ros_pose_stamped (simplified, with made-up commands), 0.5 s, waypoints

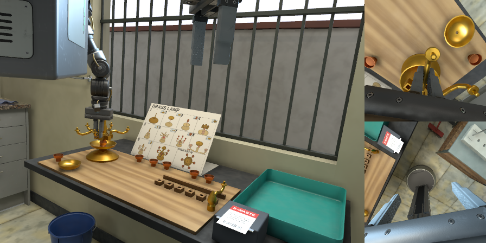R 351 -164 466, 0 0 -100, 0 -100 0, 110. L 136 613 140, -1 -2 -100, -96 27 1, 10. Camera 215 -570 437, 24 95 -18, 97 -23 8
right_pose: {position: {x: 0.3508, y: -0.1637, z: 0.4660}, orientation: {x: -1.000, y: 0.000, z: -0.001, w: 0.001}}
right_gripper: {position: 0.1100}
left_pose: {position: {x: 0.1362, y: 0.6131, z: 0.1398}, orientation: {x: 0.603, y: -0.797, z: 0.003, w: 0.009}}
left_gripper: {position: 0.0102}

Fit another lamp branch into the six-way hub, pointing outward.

right_pose: {position: {x: 0.3505, y: -0.1641, z: 0.4660}, orientation: {x: -1.000, y: 0.001, z: -0.001, w: 0.001}}
left_pose: {position: {x: 0.1361, y: 0.6131, z: 0.1291}, orientation: {x: 0.603, y: -0.798, z: 0.003, w: 0.008}}
left_gripper: {position: 0.0002}
